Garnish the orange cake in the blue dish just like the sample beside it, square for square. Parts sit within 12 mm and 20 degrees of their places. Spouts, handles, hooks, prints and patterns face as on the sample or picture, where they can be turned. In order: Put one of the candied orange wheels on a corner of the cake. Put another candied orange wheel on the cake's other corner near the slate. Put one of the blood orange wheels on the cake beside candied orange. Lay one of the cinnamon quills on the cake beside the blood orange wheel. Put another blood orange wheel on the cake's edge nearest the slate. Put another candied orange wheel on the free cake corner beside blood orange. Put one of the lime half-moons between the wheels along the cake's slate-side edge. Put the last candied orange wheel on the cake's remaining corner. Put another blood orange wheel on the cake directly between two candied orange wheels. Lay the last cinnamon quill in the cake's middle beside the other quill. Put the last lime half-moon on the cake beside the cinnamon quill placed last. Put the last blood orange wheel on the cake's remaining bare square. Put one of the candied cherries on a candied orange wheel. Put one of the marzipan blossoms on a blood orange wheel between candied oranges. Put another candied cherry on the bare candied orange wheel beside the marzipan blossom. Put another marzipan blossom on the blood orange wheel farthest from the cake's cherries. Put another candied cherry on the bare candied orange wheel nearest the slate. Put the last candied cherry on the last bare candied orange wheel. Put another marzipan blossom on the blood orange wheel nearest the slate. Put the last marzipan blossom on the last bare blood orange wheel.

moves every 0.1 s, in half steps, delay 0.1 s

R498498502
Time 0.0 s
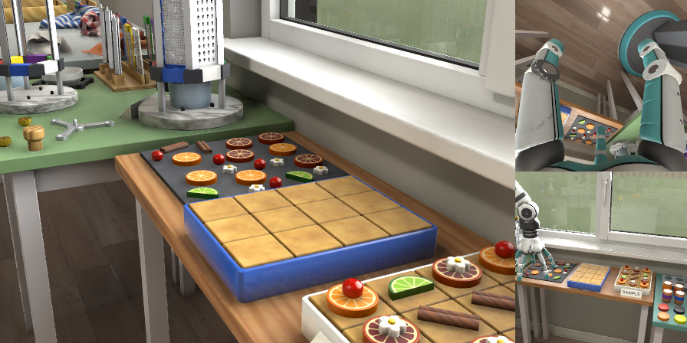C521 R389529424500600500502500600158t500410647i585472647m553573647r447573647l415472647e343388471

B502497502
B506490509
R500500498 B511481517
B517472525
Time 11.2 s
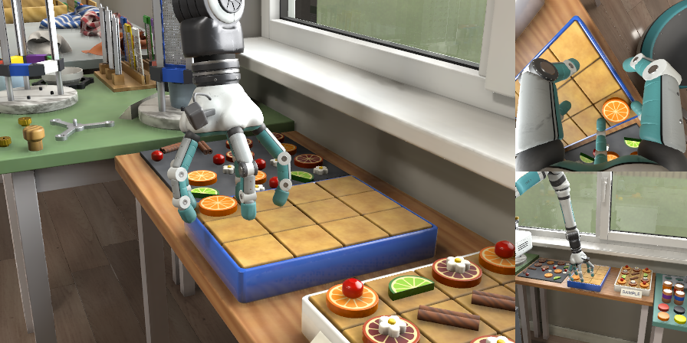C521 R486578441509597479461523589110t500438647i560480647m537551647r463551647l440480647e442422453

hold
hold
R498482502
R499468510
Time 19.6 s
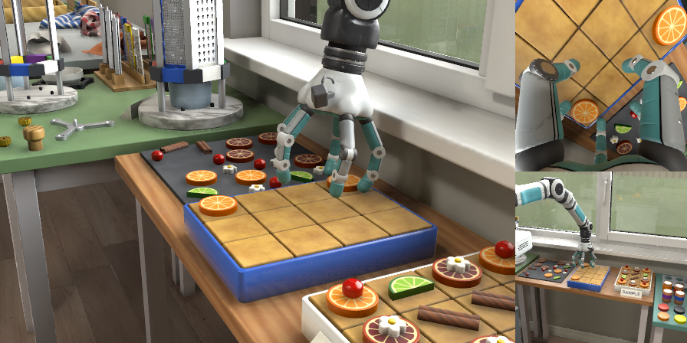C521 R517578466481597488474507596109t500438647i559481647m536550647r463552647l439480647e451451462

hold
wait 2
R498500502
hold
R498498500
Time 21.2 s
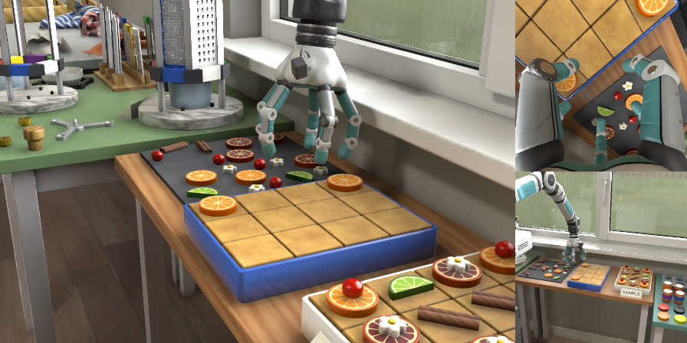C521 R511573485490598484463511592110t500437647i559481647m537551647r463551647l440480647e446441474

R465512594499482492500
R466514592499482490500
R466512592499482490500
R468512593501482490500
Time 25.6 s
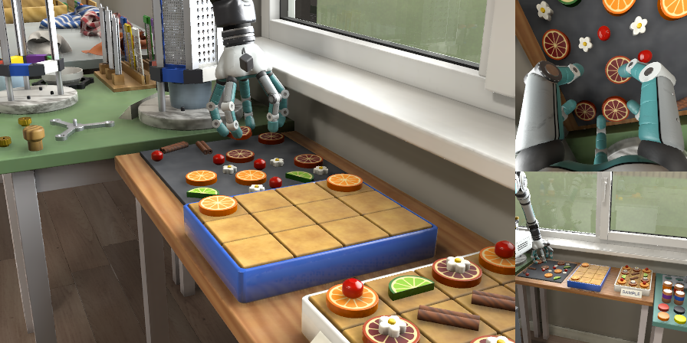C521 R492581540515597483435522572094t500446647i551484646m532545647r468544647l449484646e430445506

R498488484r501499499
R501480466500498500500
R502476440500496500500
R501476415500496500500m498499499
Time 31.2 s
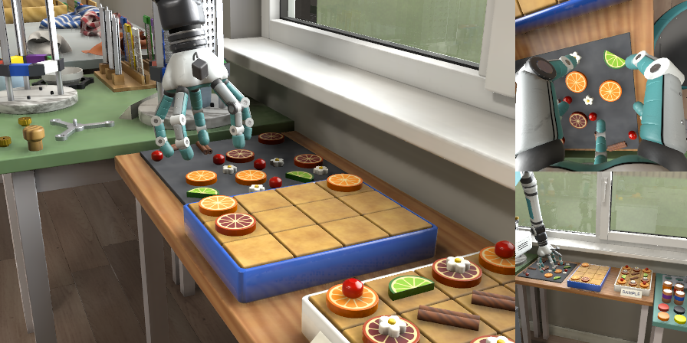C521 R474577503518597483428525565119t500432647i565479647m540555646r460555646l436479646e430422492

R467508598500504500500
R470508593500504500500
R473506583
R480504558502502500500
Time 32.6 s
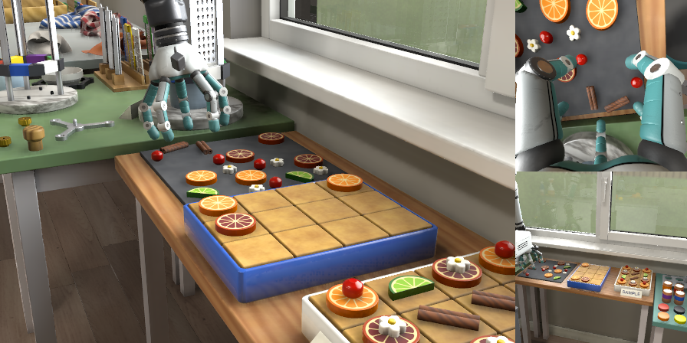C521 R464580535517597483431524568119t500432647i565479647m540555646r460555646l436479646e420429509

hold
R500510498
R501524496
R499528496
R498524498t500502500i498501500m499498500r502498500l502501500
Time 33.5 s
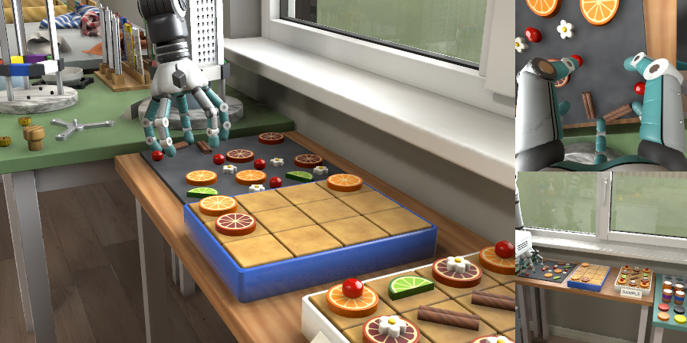C521 R464587534517597483431524568111t500437647i561480646m538552646r463551646l439480646e421436511

R496502503i495502500m496496500l505501500
R496500503t500502500i496501500
R496500501t500502500
Rt500499500r502499500l502501500
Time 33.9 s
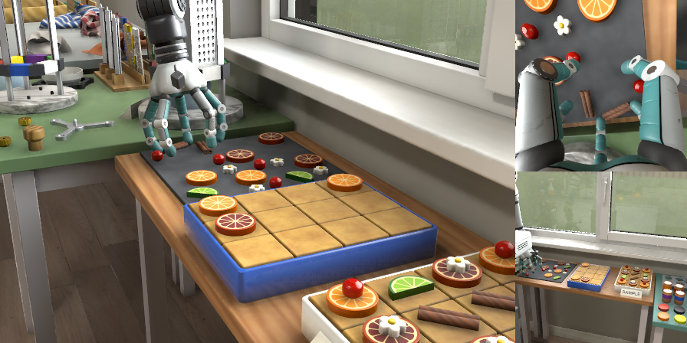C521 R463588535517597483431524568104t500439647i556482646m536547646r465547646l444482646e421436512

R498498498t500503500i494502500m495495500r505495500l506502500
R498494498i494502500r505495500l506502500
R498484498t500505500i493502500m494494500r506494500l507502500
R498476498t500501500i503499500m499502500r500503500l496499500
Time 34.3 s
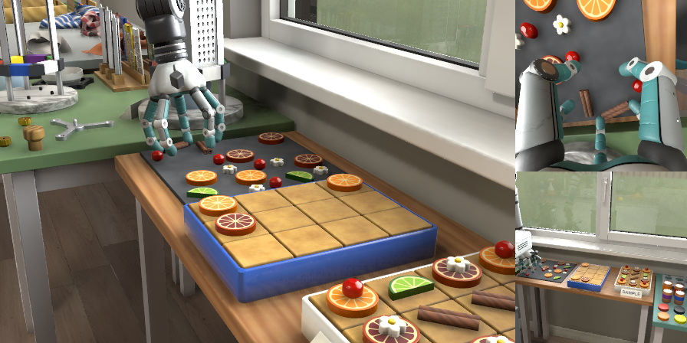C521 R463588535517597483431524568098t500441647i552483646m535545646r466544646l449483646e421436512

R498470498m499504500r500505500
R500468498r500506500
R500478498m498503500r501504500
Rr501503500l499500500
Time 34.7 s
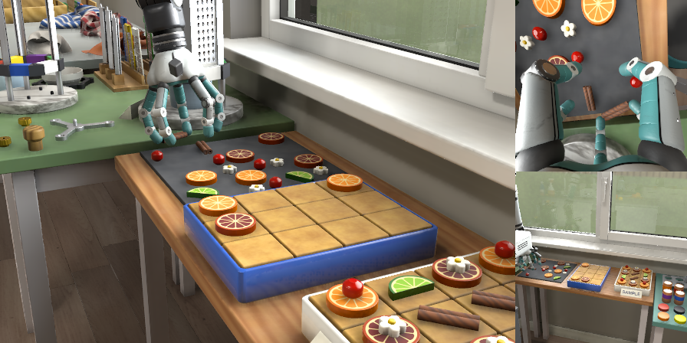C521 R463582536518597483431524568100t500442647i554483647m535547646r465547646l446482646e419431510

Rm497501501
Rr502500500
hold
Rr503499500
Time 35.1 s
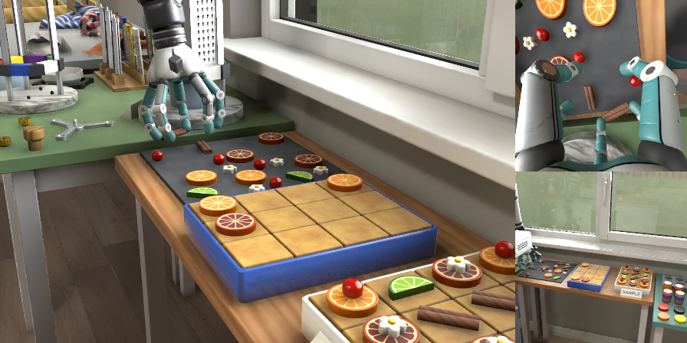C521 R463581535517597483431524568103t500442647i554482646m534549647r465549646l445482646e419430510

R501498496500502500500m498498500r503498501
R505496480500506500500
R513494459500512500500m497498499r503497500
R523490434500520500500m497498499r503497500
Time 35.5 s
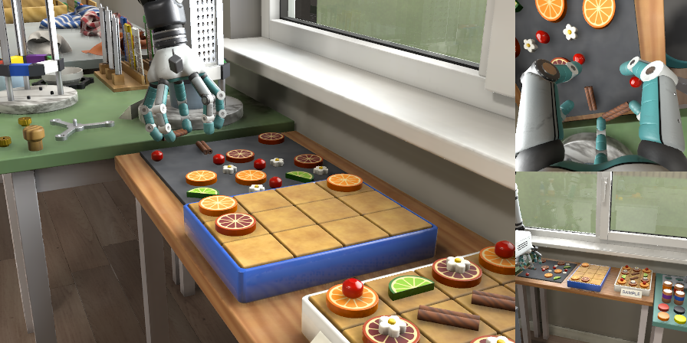C521 R463581534517597482432524569102t500442647i554482646m535548647r465549647l445482646e420430510

R530488411500528500500
R533488400500532500500r504498500
R536488396500534500500m497499500
R536488396500534500500
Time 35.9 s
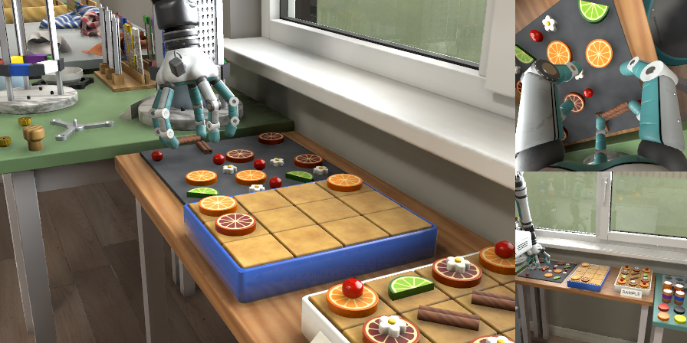C521 R469579516513597480447524581100t500442647i554482646m534547646r465547647l445482646e426427500

R534488394500534500500r504499499
R536488396500534500500
R536488396498534500500
R536488394498534500500
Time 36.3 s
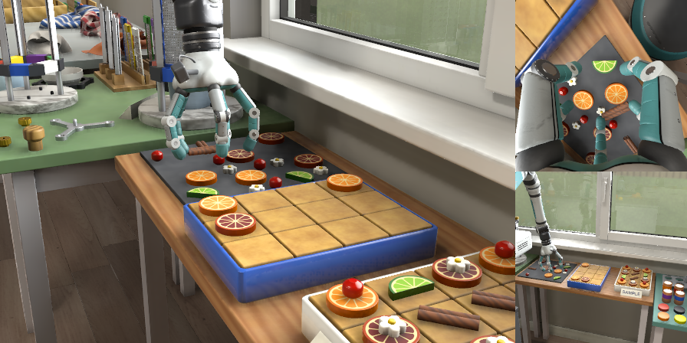C521 R477577493507597478470524592100t500442647i554482646m535547646r466546647l445482646e434424487

R536488394500534500500m496499500
R536488394500532500500r504500500
R536486396498532500500
R536488398498534500500
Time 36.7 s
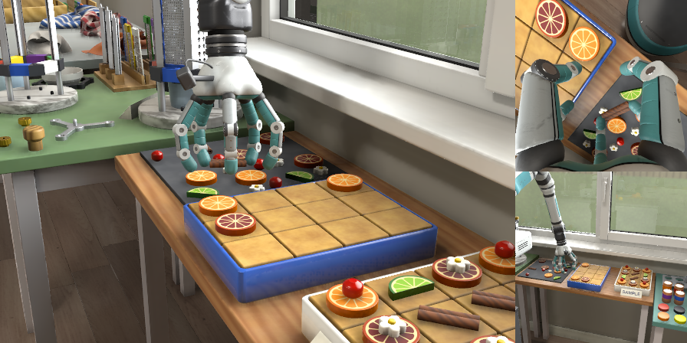C521 R485575470501597476494524597100t500442647i554482646m535547646r466546646l445482646e440423472

R533490400498534498500m495498500
R531494405500530498500
R529496415500526500500
R524500426498524500500
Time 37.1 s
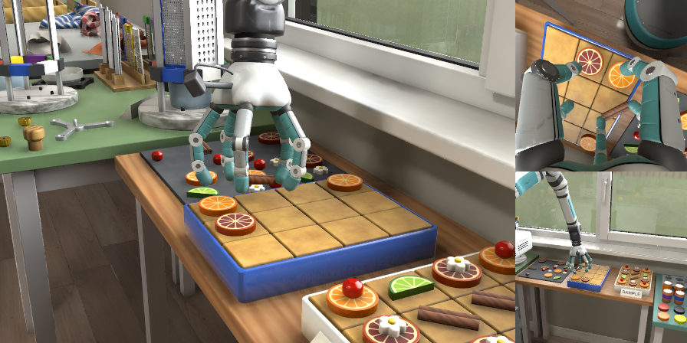C521 R493573448496597477519524595100t500442647i554482646m534546647r466546646l445482646e443425457

R520504440498520500500m495499500r505500500
R514512455500514500500
R510516467500510500500
R504518482
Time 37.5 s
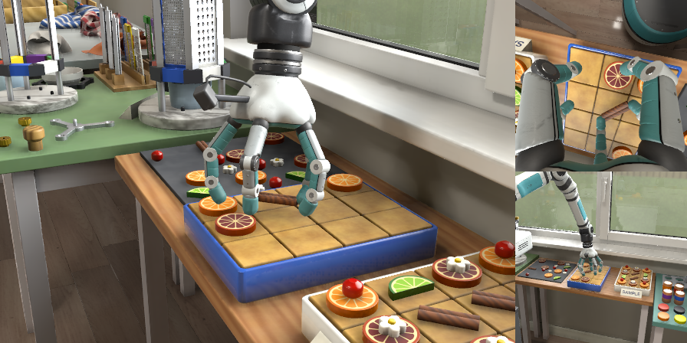C521 R498574435491597478533524591100t500442647i554482646m534546647r466547647l445482646e446429449

R501514494t500498500i502499500m496501500r504501500l498499500
R497506496t500495500i506498500m499505500r502505500l495498500
R495498491t500492500i509497500m502509500r499508500l492497500
R495496493t500490500i510497500m504512500r496511500l490497500
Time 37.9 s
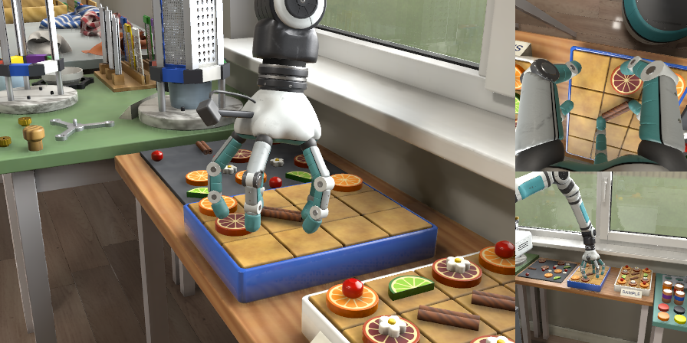C521 R498578432491597478535524591103t500440647i556482647m535548647r466548647l444482647e447432447

Rm505510500r495510500
R498498500m505505500r495505500
Rm503499500r497500500
Rr498497500
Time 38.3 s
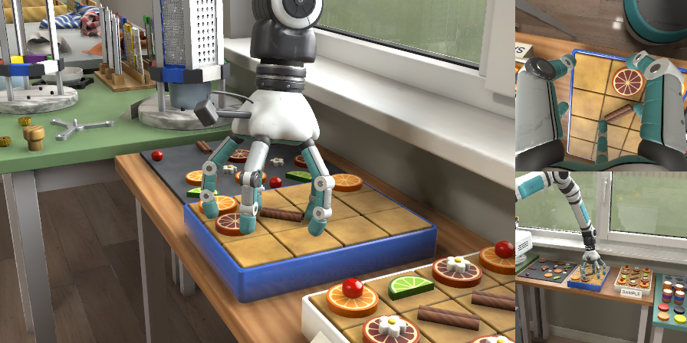C521 R498577431491597478535524591125t500431647i565479647m539559647r461559647l434479647e447432447

hold
hold
R498498502
hold
hold
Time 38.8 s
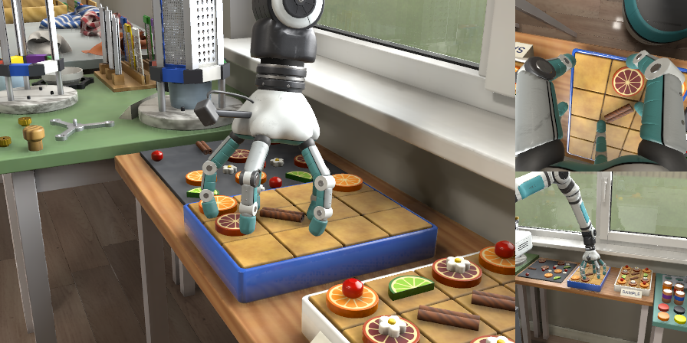C521 R498577431491597478535524591124t500430647i566479647m541557647r459557647l434479647e447432447

hold
R498482502
R497468510
R491468541502500500500
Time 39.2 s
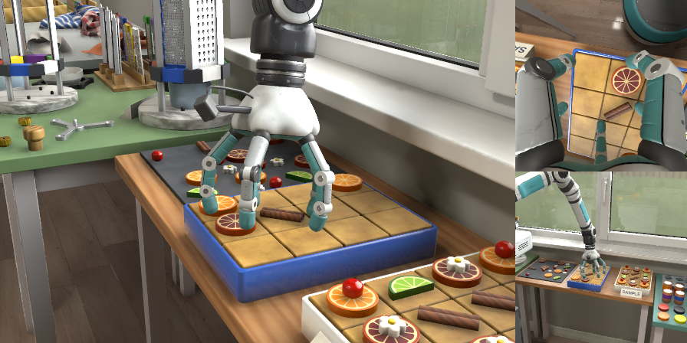C521 R498575432491597478535524591124t500430647i566479647m541557647r459557647l434479647e446431447

R482478572506500503500t500502500i498501500l502500500
R478490590506500503500t500505500i495502500m498497500r502497500l505501500
R475500596508500503500
R475506598507500505500i496501500m498497500r502497500l505502500
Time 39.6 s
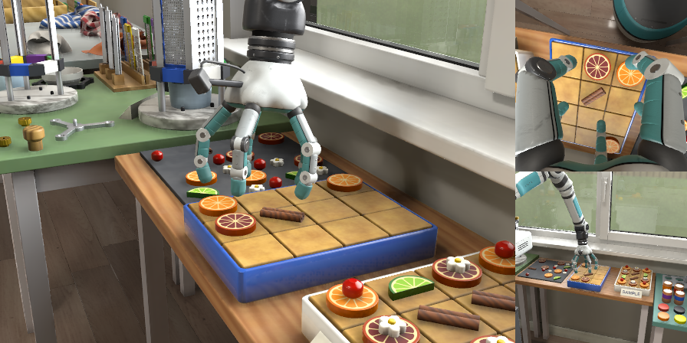C521 R494571448489598481534522591120t500433647i563480647m540556647r460556647l437479646e444426454

R475508598507500505500t500502500m498496500r502496500
R475508598507500505500r502497500
R475510598507500505500t500499500m501500500r500500499
R475510598510500503500t500502500i493502500m497496500r504496500l506502500
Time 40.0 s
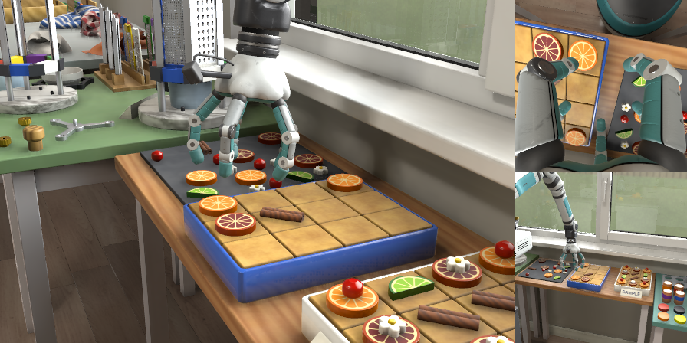C521 R489573470486598486534519592113t500436647i561480647m538552647r462552647l440481646e443427465

R477510598510500503500t500499500i499500500m499499500r501499500l500500501
R477510596508500503500t500502500i497501500m498498500r502497500l502501500
R475510596507500505500t500501500i503499500r499500500l497499500
R475510596509500505500
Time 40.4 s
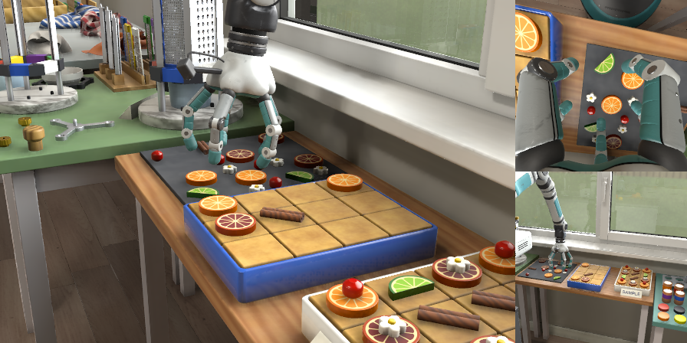C521 R484576492483598491533514593109t500436647i558481647m537551647r464550647l442481647e441429477

R477510596510500503500l498499500
R477510596508500503500r500501500
R477508596507500505500
R478508588507500505500
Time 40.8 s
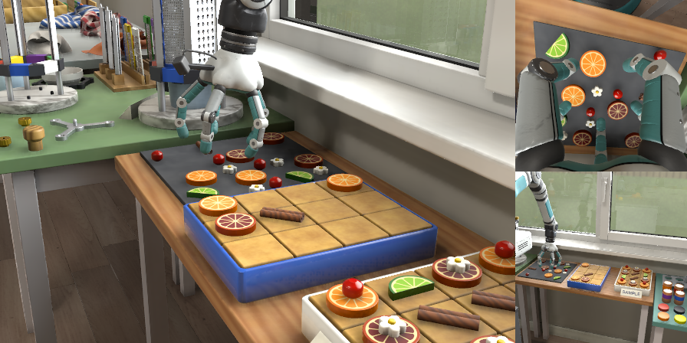C521 R479579514480598496533511594109t500437647i560480647m537550647r463550647l440481647e438434487

R482508574508500503500
R485506552
R492502533504500501500
R496500514
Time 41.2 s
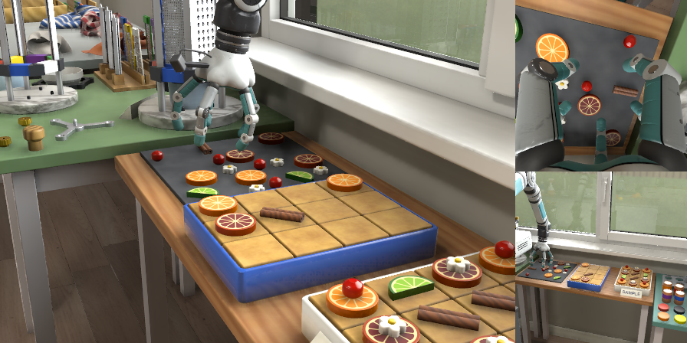C521 R475581529478598499532508594109t500437647i560480647m537550647r463551647l440481647e436439495

hold
hold
hold
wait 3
R499496496
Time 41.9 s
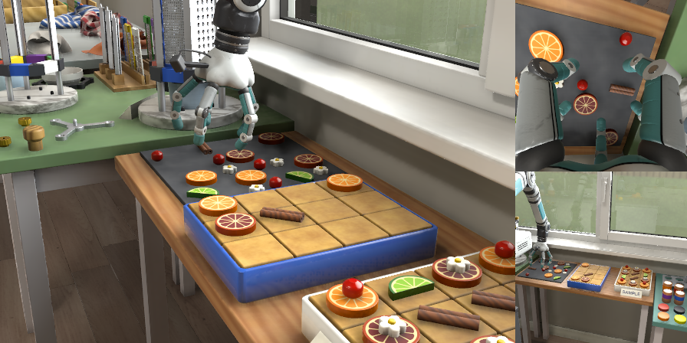C521 R475581530478598500532507594109t500437647i560480647m537550647r463551647l440481647e436439496

hold
R500498498
hold
hold
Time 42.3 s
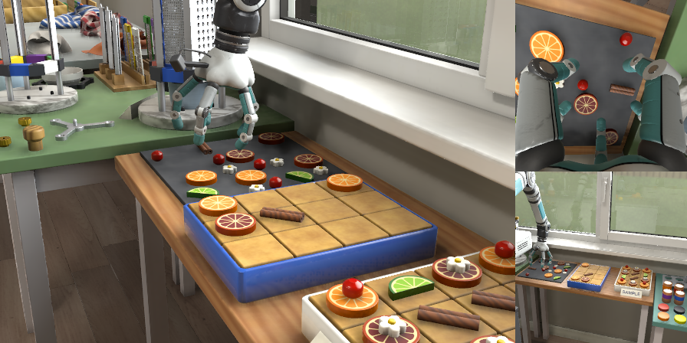C521 R475581530478598500532507594109t500437647i560480647m537550647r463551647l440481647e436439496

R498510498
R498522498
R498528498
R500524498t500502500i498501500m499499500r501498500l501500500
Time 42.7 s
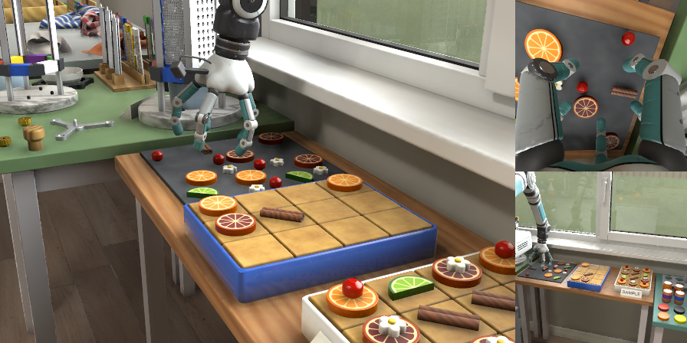C521 R475584530478597500532507594109t500437647i560480647m537550647r463551647l440481647e436441496

R499518496t500505500i495502500m497496500r503496500l504501500
R501512496
R502506498t500505500i495502500m497496500r503496500l504502500
R502502498t500505500i495501500m497496500r503496500l505502500
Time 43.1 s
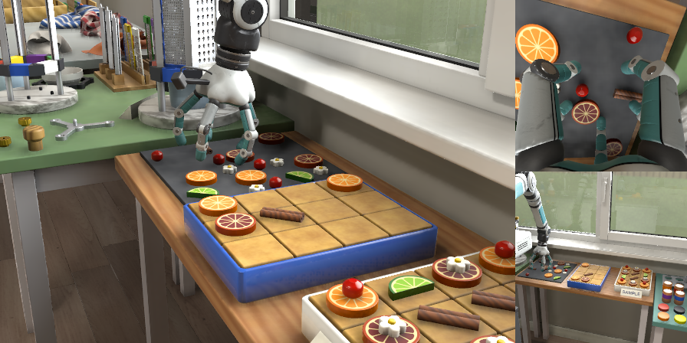C521 R475588530478598500532507594101t500441647i556482647m534547647r466548646l443481647e437445496

R502502498i496501500r502496500
R504502499t500501500i499500500m499499500r500499500l501502500
Rt500504500i494502500m496495499r503494500l506503500
R501500496t500505500i493502500m496494499r503494500l506504500
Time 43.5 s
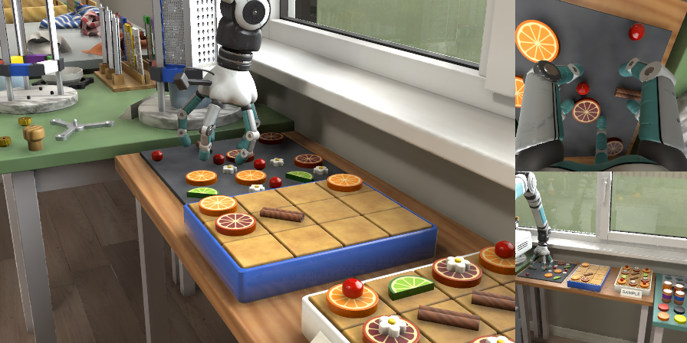C521 R476588530478598500533507594093t500445647i552483647m532545647r469545646l447481646e437446496

R499496496t500505499i493502499m496494499r503493499
R498492498t500498500i502499500m502502500r498500500l500502500
R498484498t500497500r496501500l499502500
R498478498l498503500
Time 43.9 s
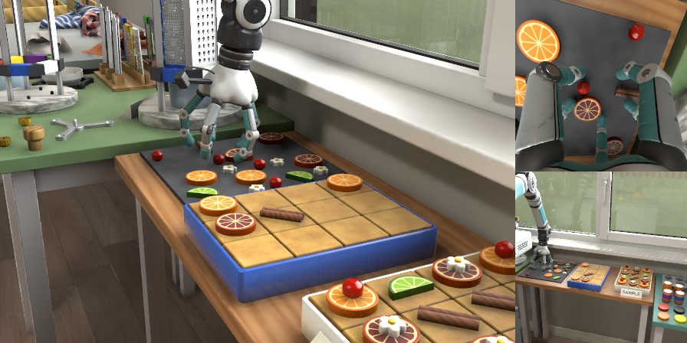C521 R476587530478598500532507594086t500448646i547484646m530541646r471543646l450482647e437446496

R500470498r497501500
R500468498i501500500
R500478498
hold
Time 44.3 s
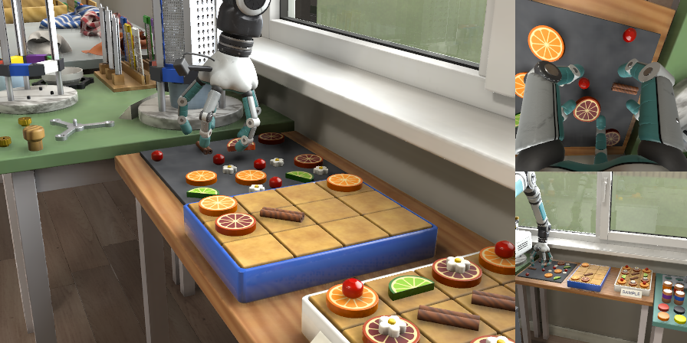C521 R476582530478598500532507594092t500447646i550483647m532543646r467545646l448484647e436441496

Rr500499501
R498498498
Rr500498501
Rr501498500
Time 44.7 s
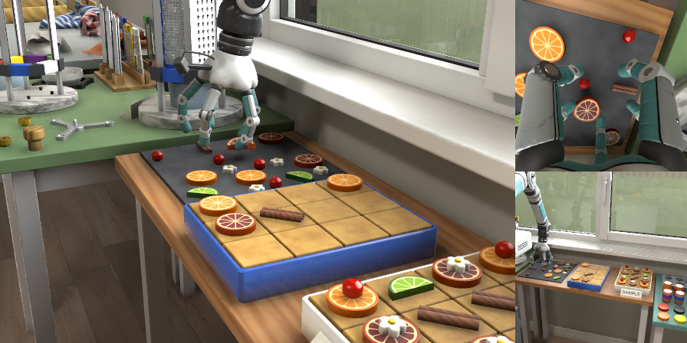C521 R476582530478597500532507594092t500447647i551483647m532543646r467545647l448484647e436441495

Rl500500501
hold
Rl501500500
Rr501498499
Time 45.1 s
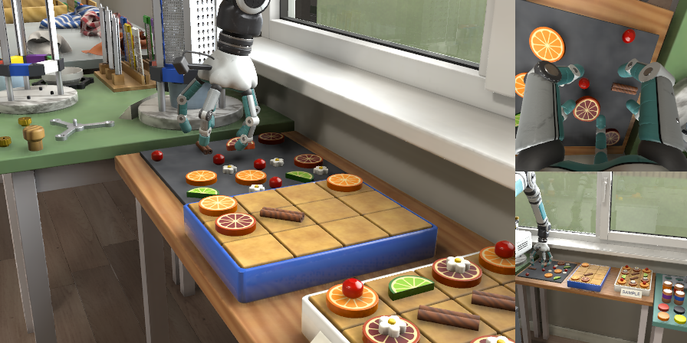C521 R476582530478598500532507594092t500447647i551483647m532543646r468544647l448484647e436441495

R501496494
R507488481500504500500
R513478463500506500500r500499500
R524476439500510500500
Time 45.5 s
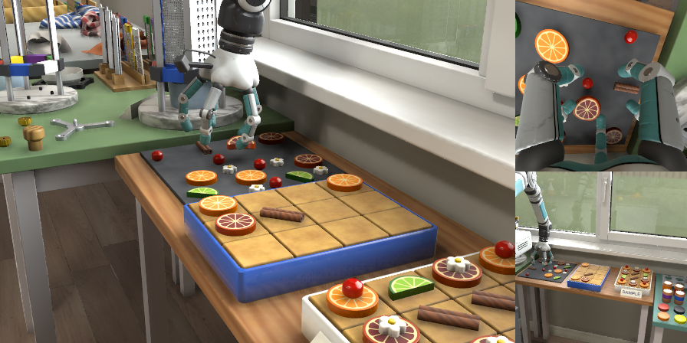C521 R477580528478598501534507594090t500447647i551483647m532543646r469543646l449483647e437440494

R531480417500512500500
R537482406500514500500
R539484402500516500500r500500501l501500499
R539484402500516500500r500500501
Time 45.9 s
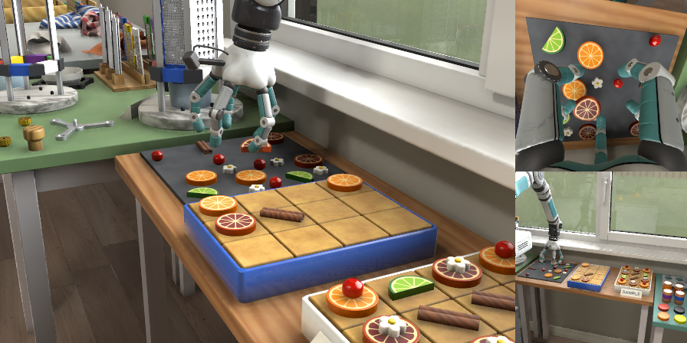C521 R485576510478598503543507590091t500447647i551483647m532543646r469543646l449483647e440435484

R537488402500516500500
R537490404500514500500r500499499
R536490408500514500500
R533492416500514500500
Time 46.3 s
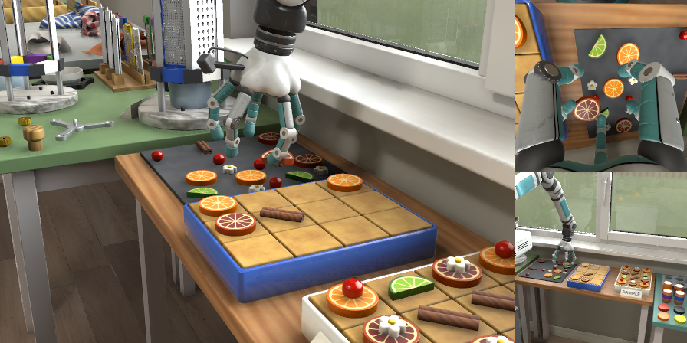C521 R494574489478597506553507584091t500447647i551483647m532543646r469543647l449483646e444433471

R528498425498512500500
R525502437498510500500
R521506448500508500500l500501501
R515514462500506500500
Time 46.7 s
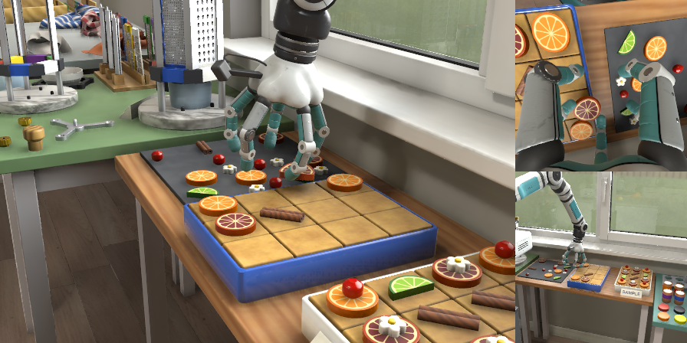C521 R500574473479597508561507579091t500447647i551483647m532543646r469543646l449483646e447435461

R509518475
R502516488l500502500
R499512496t500497500i503499500m501502500r498502500l498501500
R494504501t500494500i506498500m503505500r496505500l494499500
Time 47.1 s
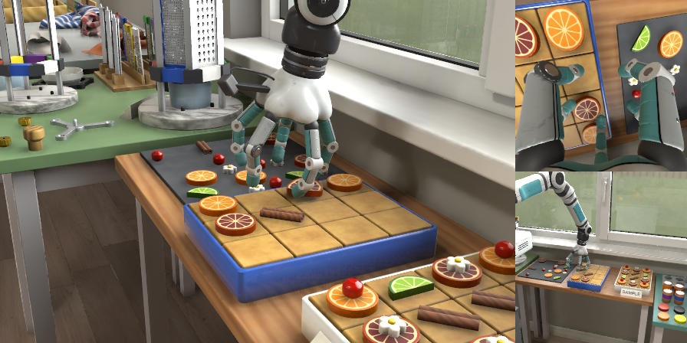C521 R502577469479597508562507578091t500447647i551483647m532543646r469543646l449483647e449439457

R490498503t500491500i509497500m505507500r493509500l489498500
R492496503500502500500r493508500l489498499
Rm503504500r497504500l495498499
R500498500l500499500
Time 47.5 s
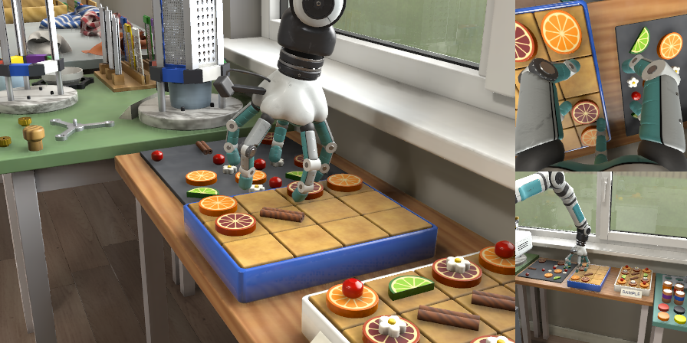C521 R501578469479597508563507578109t500438647i559481647m536550646r462552646l438481647e449438458

Rr501499500
R498494500
R496480499r501499500l501500500
R489470507500496500500
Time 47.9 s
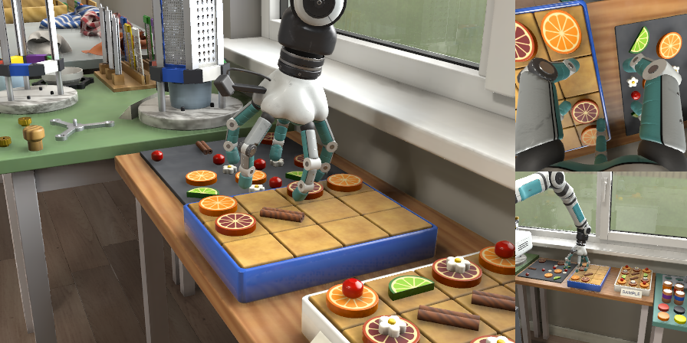C521 R501577469479597508563507577110t500437647i560480647m537551646r462552646l440481647e449438458

R464474526500490500500
R439486546500484500500
R428498557500480500500
R424508558500478500500
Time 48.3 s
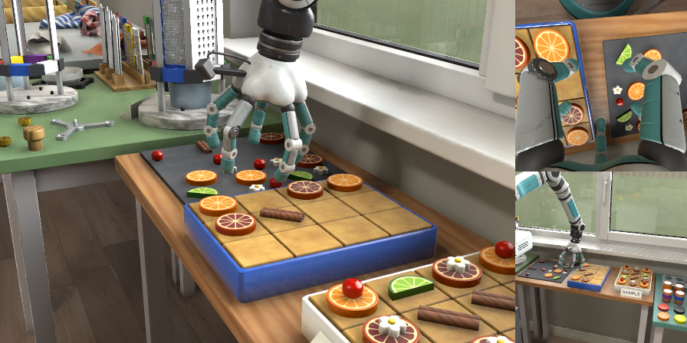C521 R492573476478597506556507583110t500437647i560480647m537551646r463551646l440481647e445431461

R424514558500478500500
R424518558500480500500
R424518558500480500500
R424518556502480500500
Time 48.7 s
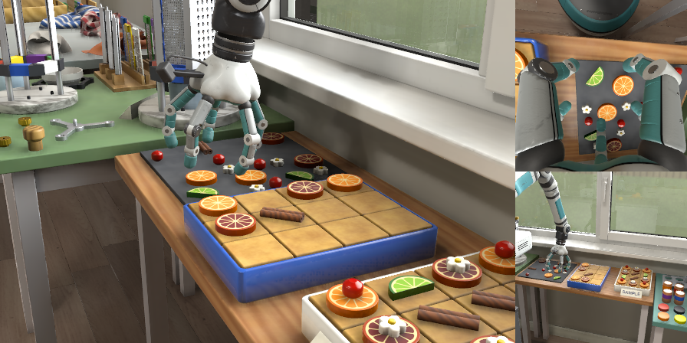C521 R475576490478597502541507591110t500437647i560480647m537551646r463551646l440481647e441427472

R433516552502482500500
R444512541500484502500
R460508527500488502500
R476506517502494500500
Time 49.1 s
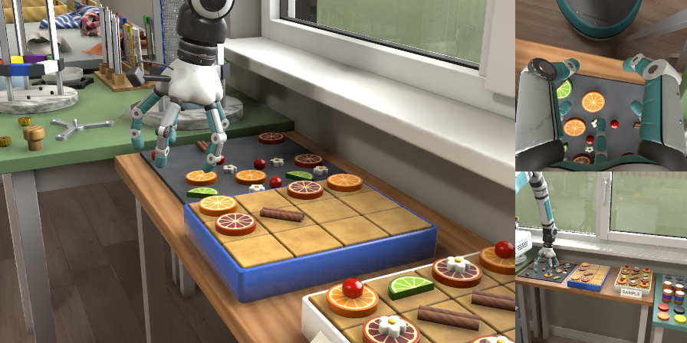C521 R461580500477597499529508595110t500437647i560480647m537551646r463551646l440481647e437426482

hold
hold
R498498498500500500500
R498498498
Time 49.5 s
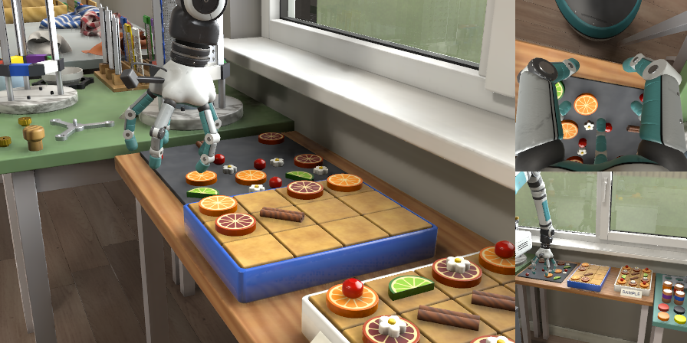C521 R460581502477597499527507596110t500437647i560480647m537551646r463551646l440481647e436426484

hold
R500502498
R500512498
R500522498
